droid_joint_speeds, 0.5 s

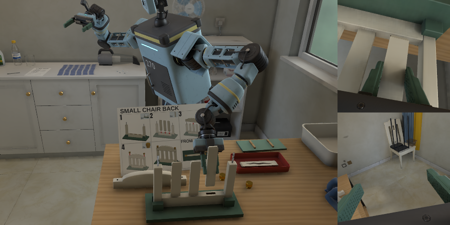R joints 71 68 -10 134 -101 65 22, 451 -261 539, 81 51 -29, 55 -83 9, 110. L joints 59 109 -84 117 23 -50 116, 280 697 147, 33 63 -70, -88 47 1, 35. Torso joints 466. Base. Camera 912 1336 812, -51 -75 -43, -83 55 3

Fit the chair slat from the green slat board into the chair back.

[0.00, 0.00, 0.00, 0.00, 0.00, 0.00, 0.00, 0.00, -0.01, -0.05, 0.04, -0.15, 0.05, 0.07, -0.07, 0.80, 0.000, 0.000, 0.000, 0.000]
